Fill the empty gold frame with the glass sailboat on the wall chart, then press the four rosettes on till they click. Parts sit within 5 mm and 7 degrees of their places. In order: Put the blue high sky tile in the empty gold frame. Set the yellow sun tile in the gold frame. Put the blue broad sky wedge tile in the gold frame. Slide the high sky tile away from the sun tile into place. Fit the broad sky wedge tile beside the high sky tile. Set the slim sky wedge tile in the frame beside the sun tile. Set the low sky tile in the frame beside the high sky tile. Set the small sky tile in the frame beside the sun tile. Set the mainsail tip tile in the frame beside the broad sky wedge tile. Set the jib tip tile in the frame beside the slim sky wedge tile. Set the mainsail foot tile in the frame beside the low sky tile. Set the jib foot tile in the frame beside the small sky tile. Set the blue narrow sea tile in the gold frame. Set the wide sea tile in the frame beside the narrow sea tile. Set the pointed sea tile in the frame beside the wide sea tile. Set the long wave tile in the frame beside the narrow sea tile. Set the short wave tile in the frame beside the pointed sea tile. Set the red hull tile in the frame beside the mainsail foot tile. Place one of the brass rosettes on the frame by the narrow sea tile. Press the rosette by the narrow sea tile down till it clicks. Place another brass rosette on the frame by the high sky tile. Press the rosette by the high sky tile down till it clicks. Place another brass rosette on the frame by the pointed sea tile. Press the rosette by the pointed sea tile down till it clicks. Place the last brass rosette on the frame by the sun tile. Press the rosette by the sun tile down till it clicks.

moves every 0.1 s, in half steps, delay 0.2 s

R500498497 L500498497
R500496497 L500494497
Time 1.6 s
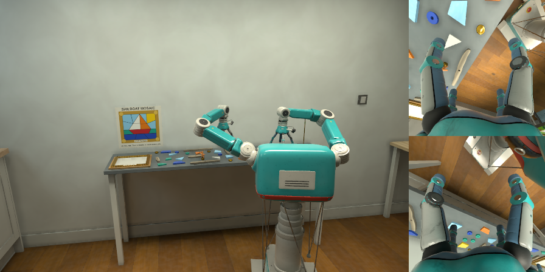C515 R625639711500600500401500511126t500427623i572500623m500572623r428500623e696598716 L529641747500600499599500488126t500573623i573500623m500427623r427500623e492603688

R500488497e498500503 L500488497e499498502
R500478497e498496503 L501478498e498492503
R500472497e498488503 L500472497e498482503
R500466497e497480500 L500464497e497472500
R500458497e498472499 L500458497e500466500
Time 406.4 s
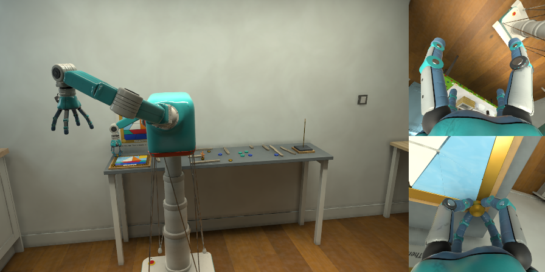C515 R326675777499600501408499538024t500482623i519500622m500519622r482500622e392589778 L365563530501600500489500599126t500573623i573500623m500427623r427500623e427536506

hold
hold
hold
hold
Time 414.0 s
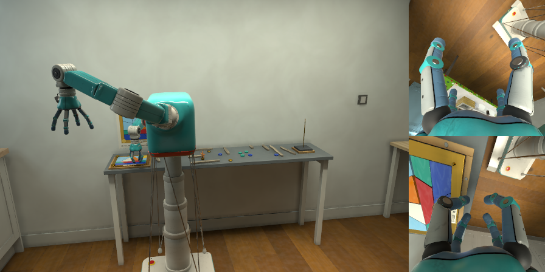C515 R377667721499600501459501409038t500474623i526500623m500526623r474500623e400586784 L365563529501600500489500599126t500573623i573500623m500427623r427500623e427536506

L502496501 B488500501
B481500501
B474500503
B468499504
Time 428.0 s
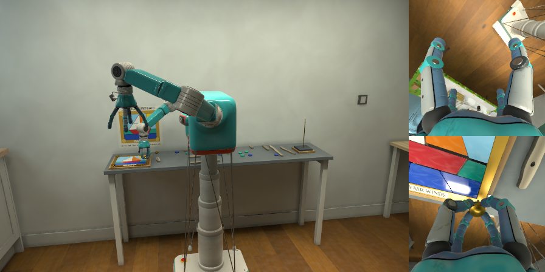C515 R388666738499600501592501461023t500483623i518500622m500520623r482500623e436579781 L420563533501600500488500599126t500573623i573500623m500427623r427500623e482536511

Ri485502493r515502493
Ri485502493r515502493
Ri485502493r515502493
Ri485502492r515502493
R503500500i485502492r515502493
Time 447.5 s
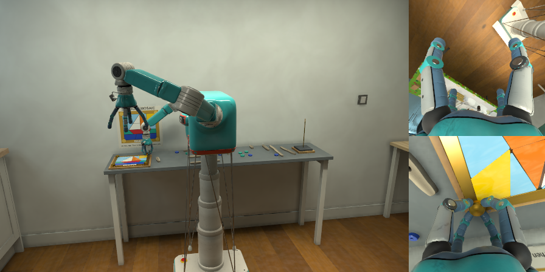C515 R383675784499600502440498580023t500482623i519500623m500518622r482500624e443579786 L420563534501600500488500599126t500573623i573500623m500427623r427500623e482536511

R500498500t500497500i503500500m500503500r497500500
R502488501
R503478500
R503474500r497500500
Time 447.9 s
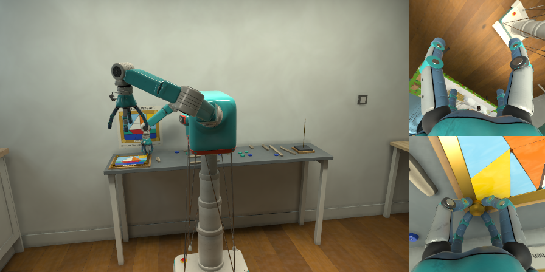C515 R383675784499600502440498580029t500479623i521500623m500521623r479500624e443579786 L420563533501600500488500599126t500573623i573500623m500427623r427500623e482536511

R500476500r498500499
R500484500
hold
Rt500499500
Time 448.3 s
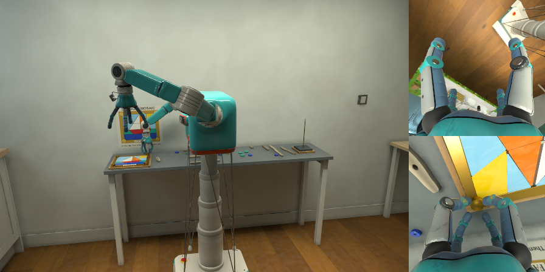C515 R383670784499600502440498580031t500478623i523500623m500522623r477500623e444576787 L420563533501600500488500599126t500573623i573500623m500427623r427500623e482536511

hold
Rt500504500i495500500m500497500r504500500
Rt500512500i488500500m500489500r512500500
hold
Rt500505500i494500499m500495500r505500500
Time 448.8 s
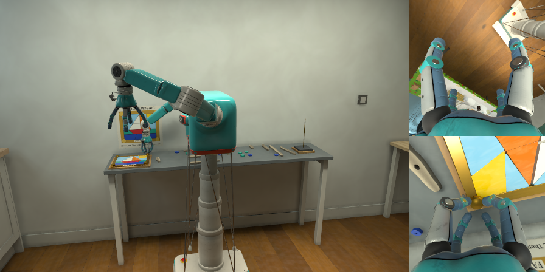C515 R383670784499600502440498580029t500479623i521500624m500521623r478500623e444576787 L420563533501600500488500599126t500573623i573500623m500427623r427500623e482536511

R502498501t500503500i496500499m500495500r505500500
Rt500504498i494500497m500495498r505500497
Rt500502500i499500500m500497500r503500500
Rt500503499i495500498m500495498r505500498
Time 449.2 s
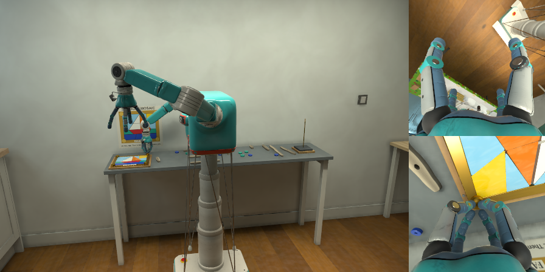C515 R383670784499600502440498580009t500489623i511500623m500512623r488500623e444577787 L420563533501600500488500599126t500573623i573500623m500427623r427500623e482536511

Rt500499501i501500501m500500501r500500501
hold
Ri502500501
R500500500
hold
R503504500
R503506500
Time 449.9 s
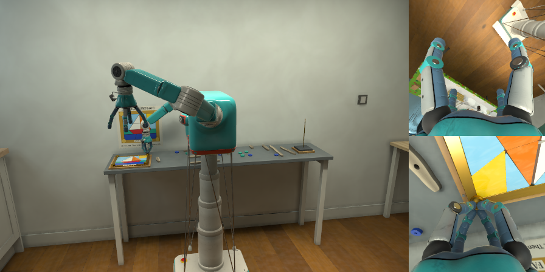C515 R383670784499600502440498580008t500489623i510500623m500510623r490500623e444577787 L420563533501600500488500599126t500573623i573500623m500427623r427500623e482536511

R502508501
R500508500
R502510501
R502514501m500501500
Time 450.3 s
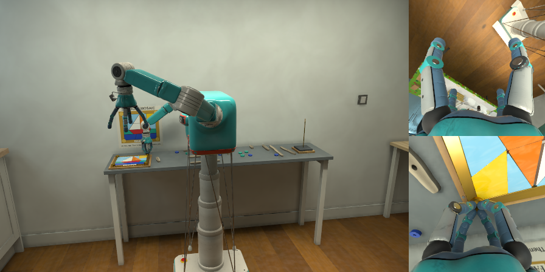C515 R383672784499600502440498580007t500489623i510500623m500510623r490500623e444578786 L420563533501600500488500599126t500573623i573500623m500427623r427500623e482536511

hold
hold
Ri501500501
hold
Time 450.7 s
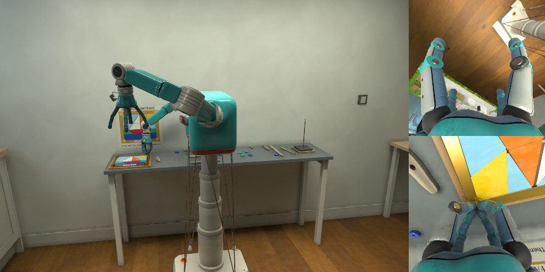C515 R383672784499600502440498580007t500489623i510500622m500510623r490500623e443578786 L420563533501600500488500599126t500573623i573500623m500427623r427500623e482536511

Rm500501501r499500501
hold
Ri501500502
hold
R500504500t500495500i506500502m500506501r495500501
R503468500t500487500i517500501m500516500r485500501
R503424500t500481500i529500500m500523500r473500500e513444517
R500380497t500477500i529500499m500526500r472500500
R501366488t500480500i520500499m500520500r480500499
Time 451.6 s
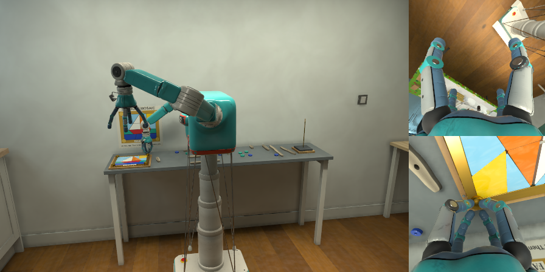C515 R383665784499600502440498580031t500478623i522500624m500522623r478500624e445573788 L419563534501600500488500599126t500573623i573500623m500427623r427500623e482536511

R494372467i510500500
R488390442r497500500
R481420413i501500500r499500500
R476448392
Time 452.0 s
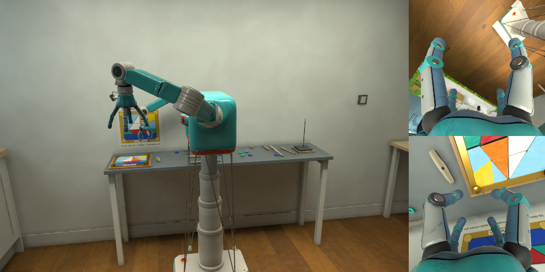C515 R382642779499600502440498580068t500459623i541500623m500541623r459500623e449561790 L420563534501600500488500599126t500573623i573500623m500427623r427500623e482536511

R477476388
R477492398e449514468
R483500424e458510473
R491500451
